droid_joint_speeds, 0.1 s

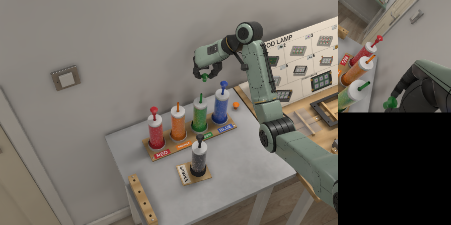R joints -5 52 78 36 -104 -61, 759 179 252, 20 0 -98, 19 98 4, 13, tips 19 33 149, 21 75 150, 8 54 76, -13 51 67. Torso joints 608. Camera -217 495 1339, 60 -11 -79, -21 -98 -2

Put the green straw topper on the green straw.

[-0.15, -0.14, 0.76, -0.29, -0.26, 0.82, 1.00, 0.000, 0.000, 0.000, 0.000, 0.000, 0.000, 0.000, 0.000, 0.000, 0.000, 0.000, 0.000, 0.000]
